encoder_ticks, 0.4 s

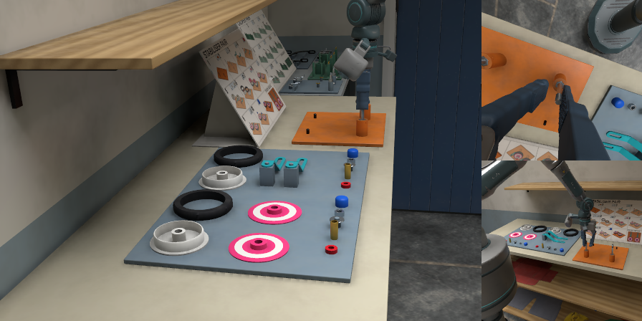R joints 63 54 92 2 34 -46, 306 -531 97, 2 1 -100, 33 94 1, 24. Torso joints 320. Base. Camera 818 1022 536, -10 -93 -34, -99 13 -5
2766,2657,3098,2073,2432,1529,24,320,0,0,2048

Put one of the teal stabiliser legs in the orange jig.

2765,2653,3099,2073,2435,1530,26,320,0,0,2048
